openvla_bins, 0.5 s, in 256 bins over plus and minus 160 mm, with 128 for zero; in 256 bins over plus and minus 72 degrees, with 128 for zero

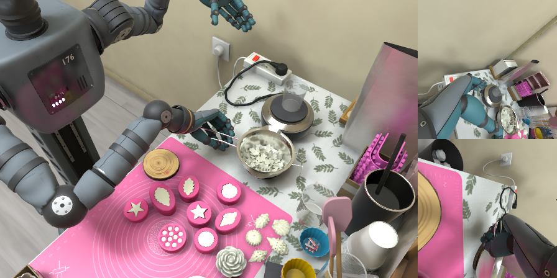R 33 16 859, 66 66 35, 23 -63 74, 0, tips 15 41 124, 22 48 125, 4 47 125, -12 47 122, -28 53 109. L 61 -294 822, 34 92 -21, -80 17 -57, 96, tips 15 12 123, 21 -106 124, 4 -106 125, -13 -107 122, -28 -104 102. Camera 729, 0 -61 -79

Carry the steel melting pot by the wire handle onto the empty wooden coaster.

130 113 110 130 132 124 0 128 129 128 128 127 127 128 127 128 128 127 127 128 128 128 128 128 128 128 128 128 255 128 128 128 128 128 128 128 128 128 128 128 128 128 128 128
